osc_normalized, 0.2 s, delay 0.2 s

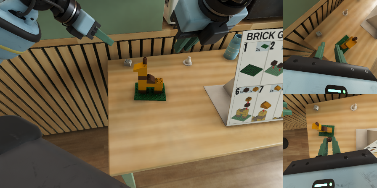R 532 69 258, 37 33 -87, 66 -75 0, 14. L 559 322 206, 58 -29 -76, -46 -89 -1, 32. Base. Camera 211 33 436, 59 27 -76, 42 -91 0

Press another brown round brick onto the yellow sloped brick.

[-0.001, 0.221, -0.142, 0.000, -0.003, -0.179, 1.00, 0.000, 0.000, 0.000, 0.000, 0.000, 0.000, 0.41, 0.000, 0.000, 0.000]
